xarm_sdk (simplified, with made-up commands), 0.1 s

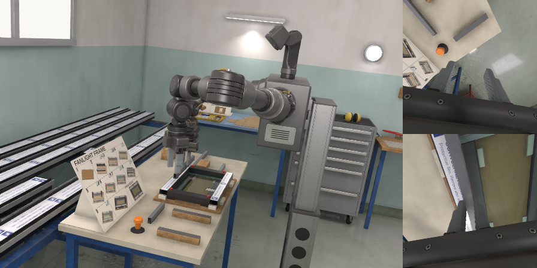R 495 -158 936, 0 0 -100, -100 4 0, 15. L 396 441 1126, 0 0 -100, -65 76 0, 54. Base. Camera 64 1695 1593, 19 -95 -25, -97 -22 11
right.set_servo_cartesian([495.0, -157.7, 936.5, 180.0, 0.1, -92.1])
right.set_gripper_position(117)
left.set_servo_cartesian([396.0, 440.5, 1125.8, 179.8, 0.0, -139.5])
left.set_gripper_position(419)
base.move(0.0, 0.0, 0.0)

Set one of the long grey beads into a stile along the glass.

right.set_servo_cartesian([489.1, -123.1, 928.7, 180.0, 0.2, -92.1])
right.set_gripper_position(0)
left.set_servo_cartesian([395.8, 441.1, 1125.5, 179.9, 0.0, -139.5])
